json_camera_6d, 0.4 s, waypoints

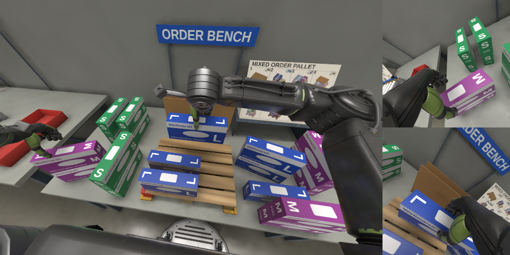R 22 -26 478, 0 68 74, 13 -73 67, 46, tips 15 17 124, 21 78 125, 4 78 126, -12 78 121, -27 78 110. L -524 69 483, 0 68 73, 27 70 -66, 68, tips 15 -6 124, 21 -88 125, 3 -88 126, -13 -89 122, -27 -89 109. Base. Camera 654, 0 -68 -73
{"right": {"position": [0.022, -0.026, 0.478], "rotation": [-0.991, -0.097, 0.087, 0.130, -0.729, 0.672], "gripper": 0.046, "thumb": [0.015, 0.017, 0.124], "index": [0.021, 0.078, 0.125], "middle": [0.004, 0.078, 0.126], "ring": [-0.012, 0.078, 0.121], "little": [-0.027, 0.078, 0.110]}, "left": {"position": [-0.524, 0.069, 0.483], "rotation": [0.963, -0.196, 0.185, 0.269, 0.704, -0.657], "gripper": 0.068, "thumb": [0.015, -0.006, 0.124], "index": [0.021, -0.088, 0.125], "middle": [0.003, -0.088, 0.126], "ring": [-0.013, -0.089, 0.122], "little": [-0.027, -0.089, 0.109]}, "base": [0.000, 0.000, 0.000]}

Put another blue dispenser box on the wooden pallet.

{"right": {"position": [-0.052, 0.039, 0.545], "rotation": [-0.990, -0.101, 0.094, 0.138, -0.727, 0.673], "gripper": 0.031, "thumb": [0.014, 0.051, 0.114], "index": [0.020, 0.058, 0.121], "middle": [0.004, 0.067, 0.122], "ring": [-0.012, 0.073, 0.121], "little": [-0.027, 0.076, 0.110]}, "left": {"position": [-0.524, 0.069, 0.483], "rotation": [0.963, -0.195, 0.185, 0.269, 0.705, -0.656], "gripper": 0.068, "thumb": [0.015, -0.005, 0.125], "index": [0.021, -0.088, 0.125], "middle": [0.003, -0.088, 0.126], "ring": [-0.013, -0.089, 0.122], "little": [-0.027, -0.091, 0.109]}, "base": [0.000, 0.000, 0.000]}
